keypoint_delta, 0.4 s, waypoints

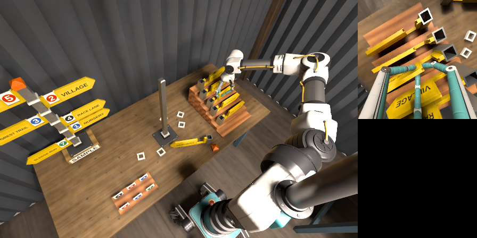R 310 950 802, -6 100 -4, -93 -4 35, 16, tips 0 -10 198, 17 10 198, -10 7 198. Base. Camera 1104, 3 84 53, 100 -3 0

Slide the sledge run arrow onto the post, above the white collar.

R492448493486499505514500493t500511496i487492496m514490494 B500500500
